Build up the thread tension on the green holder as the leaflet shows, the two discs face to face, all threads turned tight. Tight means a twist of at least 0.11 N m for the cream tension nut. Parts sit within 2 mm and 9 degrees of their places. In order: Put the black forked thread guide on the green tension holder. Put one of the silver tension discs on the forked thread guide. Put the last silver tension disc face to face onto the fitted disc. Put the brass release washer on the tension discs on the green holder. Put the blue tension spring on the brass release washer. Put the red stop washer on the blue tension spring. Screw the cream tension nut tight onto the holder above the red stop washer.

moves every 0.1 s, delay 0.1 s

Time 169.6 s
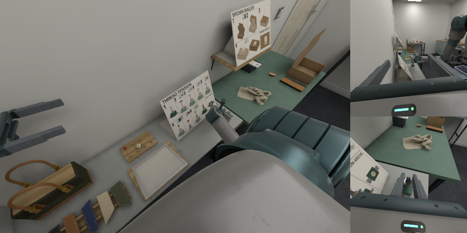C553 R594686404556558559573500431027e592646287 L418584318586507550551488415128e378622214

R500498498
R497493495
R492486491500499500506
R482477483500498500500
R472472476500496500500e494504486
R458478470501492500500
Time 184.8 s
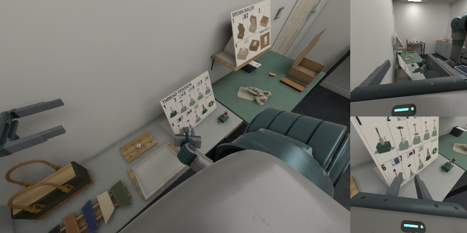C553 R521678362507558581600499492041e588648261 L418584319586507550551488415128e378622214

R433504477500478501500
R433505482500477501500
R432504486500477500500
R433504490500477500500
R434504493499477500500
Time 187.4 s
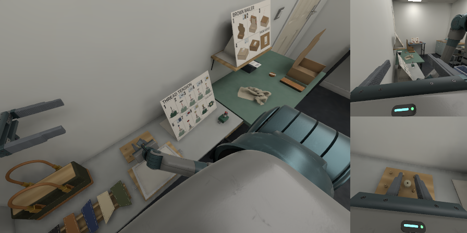C553 R447694350446558561575500566041e566654288 L418584318586507550551488415128e379622214

R502515499e497501496
R501514499e497501497
Re497500499
R501504500
hold
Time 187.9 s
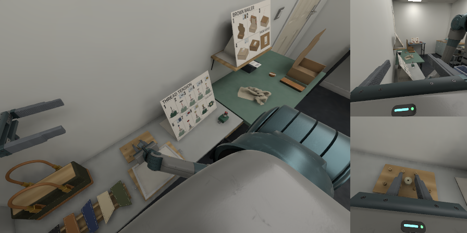C553 R447699350446558561575500566041e565654287 L418584318586507550551488415128e379622214

hold
hold
R501499499500500500460
hold
hold
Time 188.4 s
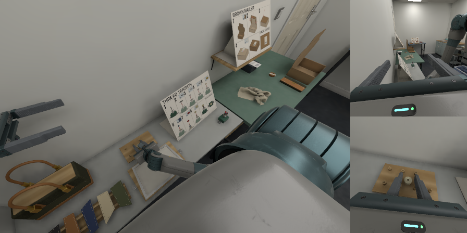C553 R447700350446558561575500566026e565654287 L418584318586507550551488415128e379622214

hold
R501496500
R501491500
R501484500
R501477500
R501475500
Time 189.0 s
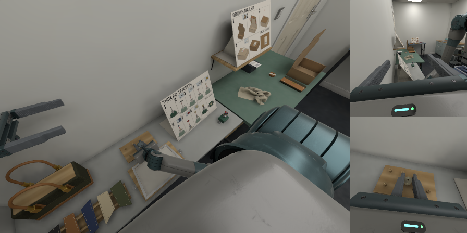C553 R447696350446558561575500566025e565654287 L418584318586507550551488415128e379622214

R501479500
R501486500
R500492500
hold
hold
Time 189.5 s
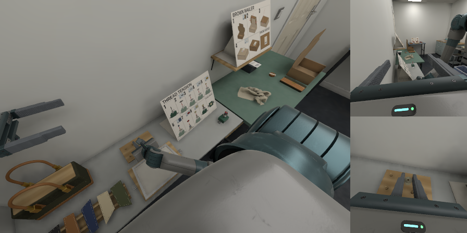C553 R447689350446558561575500566025e566654289 L418584318586507550551488415128e379622214

hold
R510497500500503500500e502501493
R520495501500506500500e506501486
R536491502500511500500e513501477
R550487503500516500500
R562484504500520500500
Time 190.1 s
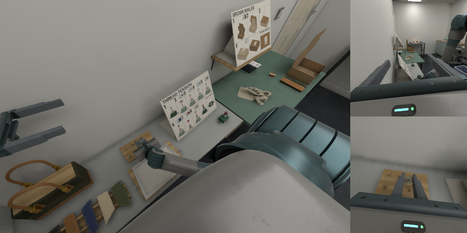C553 R452688350450559564579500561025e568654285 L418584318586507550551488415128e379622213

R568483505501523500500
R571483506501524500500
R572484507501524500500e515495462
R573484510500524500500e514495467
R573486514500523499500e512495473
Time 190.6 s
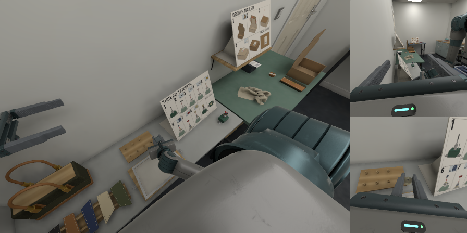C553 R481681352473559576594501533025e578652270 L418584318586507550551488415128e379622214

R572487518501523499500e511495482
R570489521501522499500e511495489
R569491525501521500500e510496496
R568492529500520500500e510497502
R566493531500519500500e509498508
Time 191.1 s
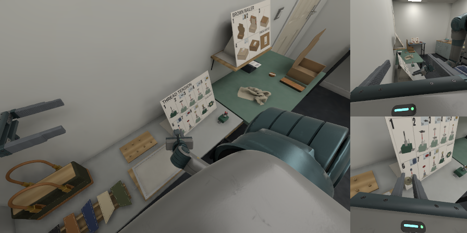C553 R512676360499559581600500501025e584649263 L418584319586507550551488415128e378622214

R564494533500518499500e508498512
R564494534500517499500e508498515
R564494534500517499500
R563494533500517500500
R563494533501518500500
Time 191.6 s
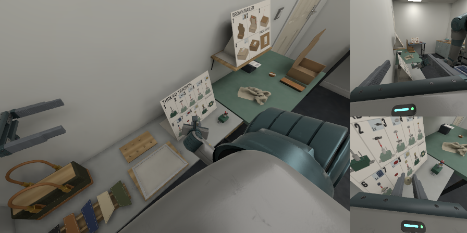C553 R540673375521559578597500474025e589648267 L418584319586507550551488415128e378622214

R562494533501517500500
R562495533500517500500
R562494533500517500500e502499526
R562495532500517500500e499499527
R561495531500517499500
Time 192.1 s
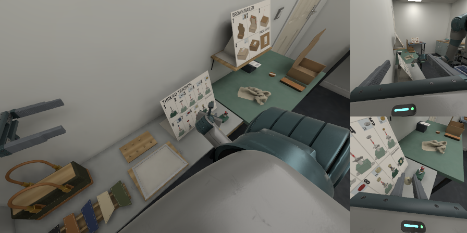C553 R567671390540559570587500450025e593647277 L418584319586507550551488415128e378622214

R557497529500516499500
R548503525500512500500
R537511519500508500500
R524514512
R514513506501502500500
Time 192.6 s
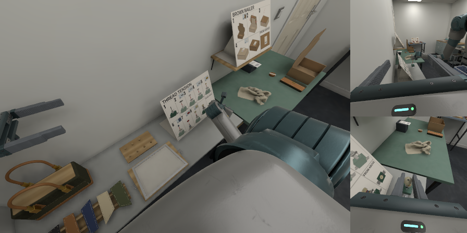C553 R591672402554559560574500433025e594645287 L418584318586507550551488415128e378622213

R507508502
hold
hold
hold
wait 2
R500499498
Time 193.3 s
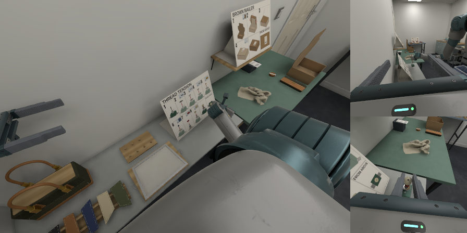C553 R594676404555559559573500432025e594645288 L418584318586507550551488415128e378622213

R499499498
hold
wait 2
R501502499
R501505499
R501506499
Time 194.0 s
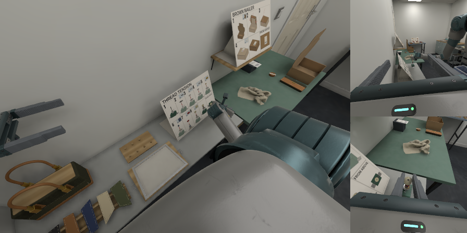C553 R594676404555559559573500432025e594645288 L418584318586507550551488415128e378622214

R500505499
R500505499
R500505498
hold
R501501499
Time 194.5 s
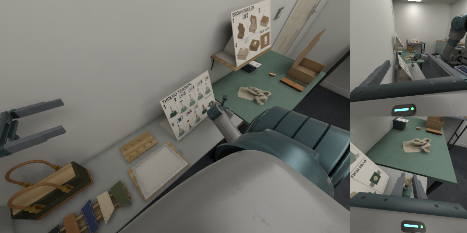C553 R594679404555559559573500432025e593645287 L418584318586507550551488415128e378622214

hold
hold
R500498499500500500500
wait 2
R500499499
hold
R500499499500500500514
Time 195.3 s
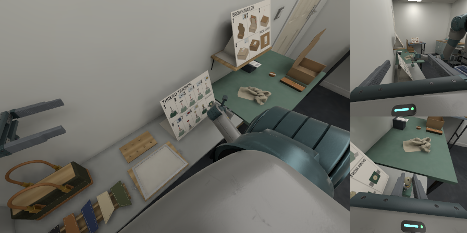C553 R594680404555559559573500432025e593645287 L418584318586507550551488415128e378622213

hold
hold
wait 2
R501500499498500501500
R501500498496500504500
R500500498492500507500
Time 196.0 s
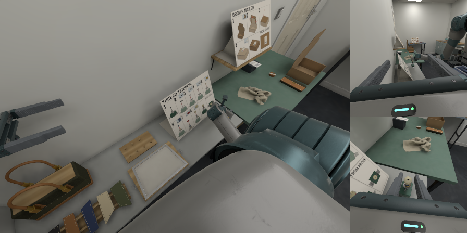C553 R594680404555560558573500432039e593645287 L418584318586507550551488415128e378622214

R499501498489500510500e501497514
R499502498486500513500
R499502498485500515500
R499501498484500515500
R498502497483500515500
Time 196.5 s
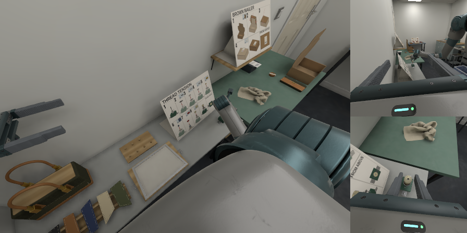C553 R594681404543578546573500432039e595643293 L418584318586507550551488415128e378622214

R498501497483500515500
R498501497483500516500e498492529
R499501497484500516500
R498502497484500516500
R498501497484501515500
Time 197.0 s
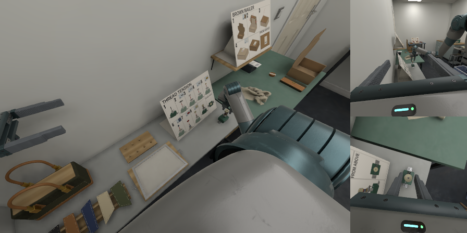C553 R593682403522595524573500432039e596640305 L418584318586507550551488415128e378622213

R499501497485500514500
R499500498487500512500
R499500498490500510500
R499500498492500507500
R499500498495498505500
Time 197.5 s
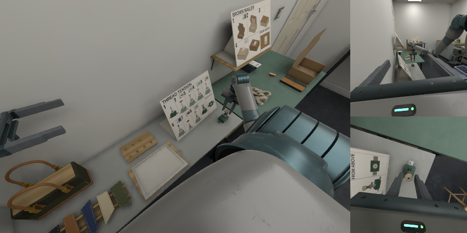C553 R593683402503600504573500432039e596635316 L418584318586507550551488415128e378622213

R500499498497487502500e511490506
R500498499499475501500e531479503
R501498499500466500500e547466503
R501499498500465500500e550460505
R500499498500475501500
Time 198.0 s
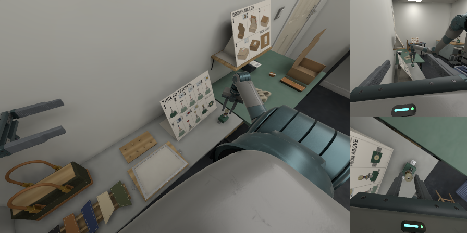C553 R593683402501600500590499456039e605628319 L418584318586507550551488415128e378622213

Re517484503
hold
hold
hold
hold
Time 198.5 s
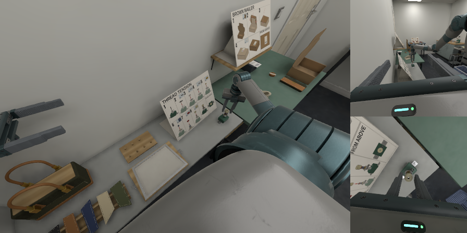C553 R592683402500600500596500471039e614620320 L418584318586507550551488415128e378622213

R500499499500500500461
hold
R499498499
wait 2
R500499499
R500500499500504500500
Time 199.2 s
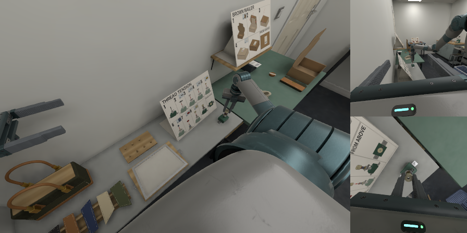C553 R592683402500600500596500471025e614620320 L418584318586507550551488415128e378622213

R500500499500523500500
R500500499500545500500e479519498
R500500499500561500500
R499500499500567500500e465528498
R499500499500569500500
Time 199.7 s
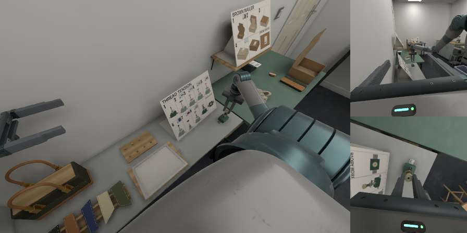C553 R592684402500600500568500427025e608625319 L418584318586507550551488415128e378622213

R499500499500569500500e459525502
R499500499500569500500
R499500499500569500500
R499500500500569500500e454517507
R499500500500569500500
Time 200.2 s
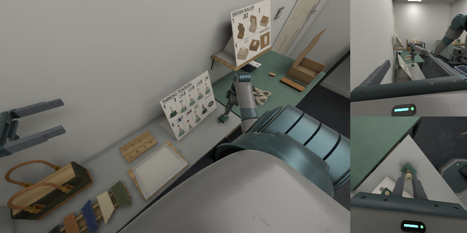C553 R592684402500600500470500405025e592636319 L418584318586507550551488415128e378622213

R499500500500569500500
R500500500500568500500
R500500500500568500500e452506514
R500500500500569500500
R500500500501569500500
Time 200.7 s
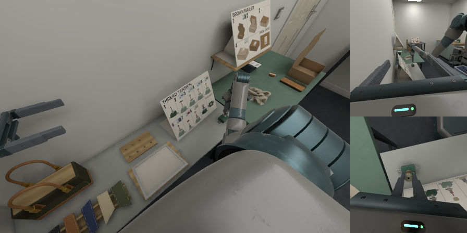C553 R593684402500600500403500478024e573641323 L418584318586507550551488415128e378622214

R500500500501569500500
R500500500500569500500
R500500500500569500500
R500500500500568500500
R501500500500568500500
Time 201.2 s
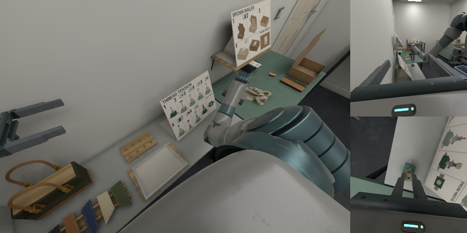C553 R592684402500600500432500574024e553639331 L418584318586507550551488415128e379622213

R501500500500569500500
R501500500500569500500
R501500500500569500500
R501500500500569500500
R501500499500569500500
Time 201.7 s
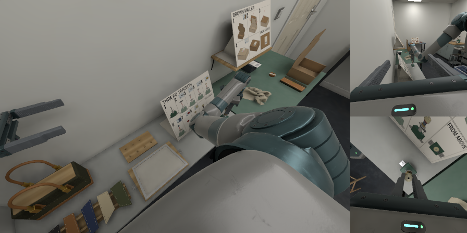C553 R593684402500600500530500595024e537632340 L418584318586507550551488415128e379622213

R501500499500568500500
R501500499500568500500
R501500499500568500500
R500500499500568500500
R500500499500564500500e487476517
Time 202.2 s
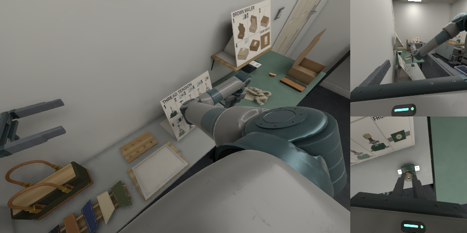C553 R593684402500600500598500522024e526620350 L419584318586507550551488415128e379622213

R500500499500545500500
R500500499500523500500
hold
hold
hold
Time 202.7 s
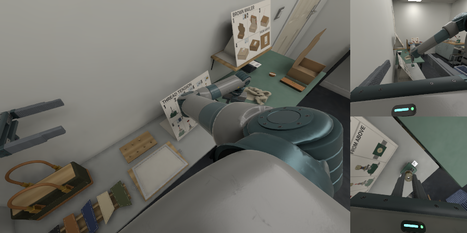C553 R593684402500600500596500471024e522613355 L419584318586507550551488415128e379622213

R500500499500499500513
hold
hold
hold
R500498499500496500500
R500498499500477500500
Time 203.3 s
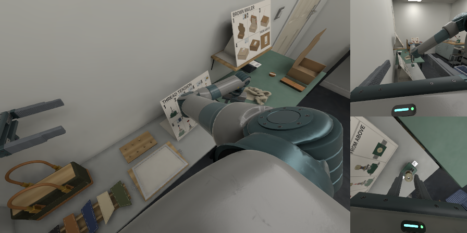C553 R592684402500600500596500472037e522613354 L419584318586507550551488415128e378622213

R500498499500455500500
R501499499500438500500
R501499499500433501500
R500500499500432501500e520528479
R500499499500432501500
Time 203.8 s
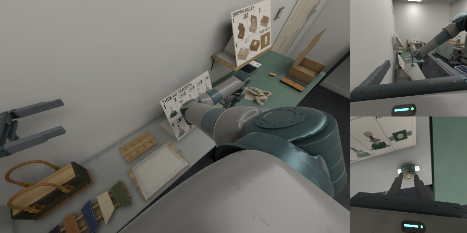C553 R593684402500600500589500545037e526620350 L419584318586507550551488415128e379622213

R500500498500432501500
R500499499500432501500
R500499499500432501500
R500499499500432501500
R500499499501432501500
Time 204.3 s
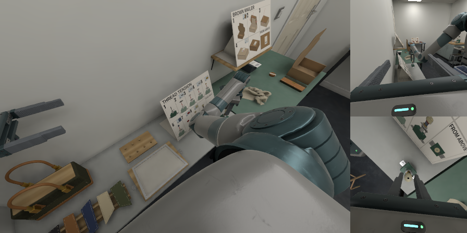C553 R592684402501600499506501600037e537632340 L418584318586507550551488415128e378622213

R500499499501432501500
R500499499500432501500
R501499499500432500500
R500499499500432501500
R500499499500432501500
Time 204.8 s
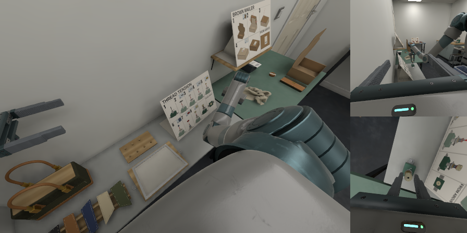C553 R592684402501600500416501555037e552639331 L418584318586507550551488415128e378622213

R500499499500432501500
R501499499500432501500
R501499499500433501500
R500499499500433501500
R500499499501432501500
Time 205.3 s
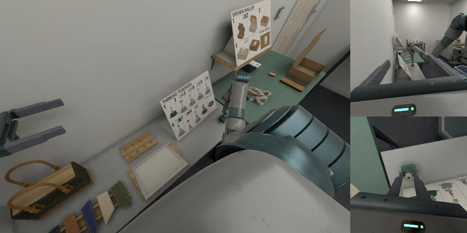C553 R592684402501600499411500455037e572641324 L418584318586507550551488415128e378622213

R500498499501432501500
R500498500501432501500
R500498500500432501500e541483496
R500498500500432501500
R500498500500436501500
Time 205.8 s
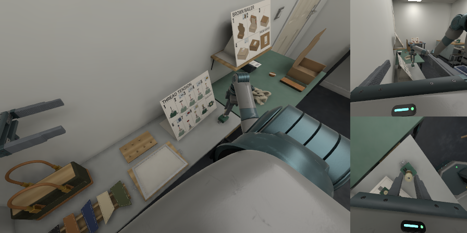C553 R592684402501600499495499400037e592635319 L418584318586507550551488415128e378622213

R500498499500456501500
R500498499501478501500
hold
R500498500501499501463
hold
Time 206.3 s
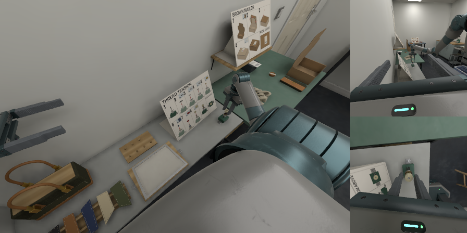C553 R592684402500600500543500410035e603630318 L418584318586507550551488415128e378622213

R500498500
hold
R500498500500504500500
R500498500500524500500e483509502
R500498500500546500500
R500498500501562500500
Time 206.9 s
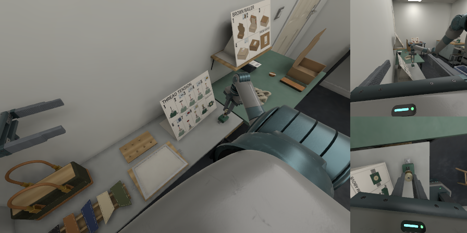C553 R592684402500600500536500407024e601630319 L418584318586507550551488415128e378622213

R500498500501568500500e457519506
R500498500500569500500
R500498500500569500500
R500498500500569500500e452512511
R500498500500569500500
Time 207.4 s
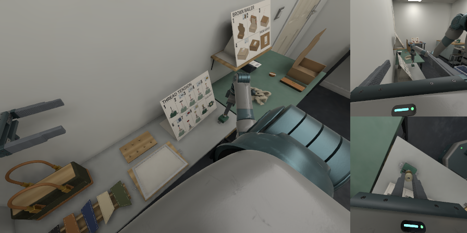C553 R592684402500600500443500418024e584639320 L418584318586507550551488415128e378622213

R500498500500569500500
R500498500500569500500
R500498500500569500500
R500498500500570500500
R500498500500570500500
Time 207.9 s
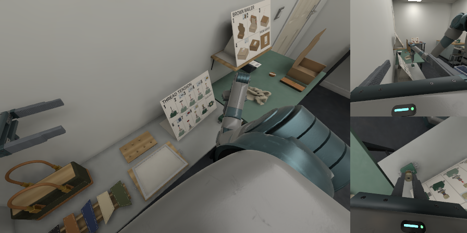C553 R592684402500600500400500509024e564641326 L418584318586507550551488415128e378622213

R500498500500569500500
R500498500500569500500
R500498500500569500500
R500498500500569500500
R500498500500569500500
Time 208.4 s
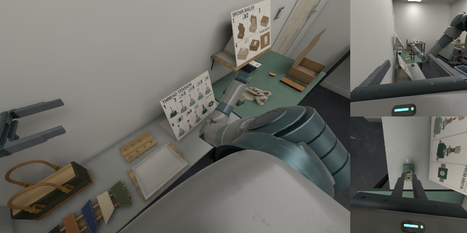C553 R593684402500600500458500591024e546637334 L418584318586507550551488415128e378622213

R500498500500569500500
R500498500500569500500
R500498500500569500500
R500498500500569500500
R500498500500569500500
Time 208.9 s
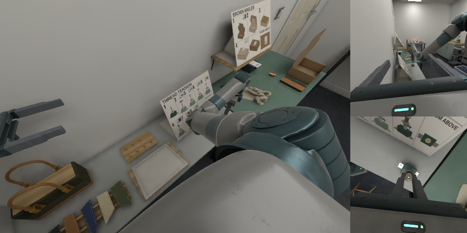C553 R593684402500600500557500582024e532628344 L418584318586507550551488415128e379622213

R500498500500569500500
R500498500500569500500
R500498500500565500500
R500498500500546500500
R500498500500524500500
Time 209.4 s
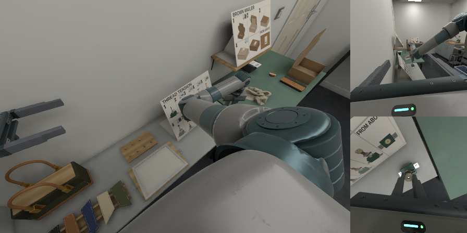C553 R593684402500600500600500492024e523615353 L418584318586507550551488415128e379622213

hold
hold
hold
R500498500500500500513
hold
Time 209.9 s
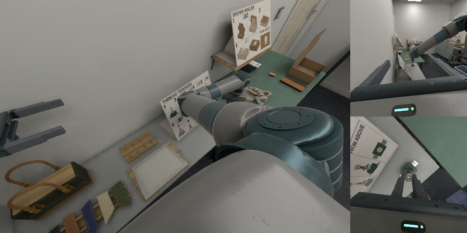C553 R592684402500600500596500472024e522613355 L419584318586507550551488415128e378622213

hold
hold
R500499498500496500500
R500499498500477500500
R500499498500455500500e509520486
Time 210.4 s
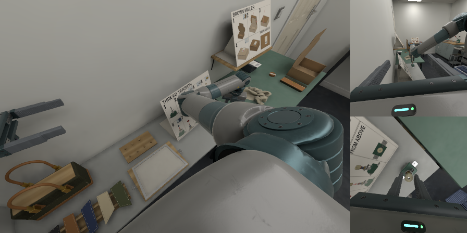C553 R593684402500600500596500473037e522613355 L419584318586507550551488415128e378622213

R500499499500439500500
R501499499500433500500
R500499499500432501500
R500499499500432501500
R500499499500432501500e524526479
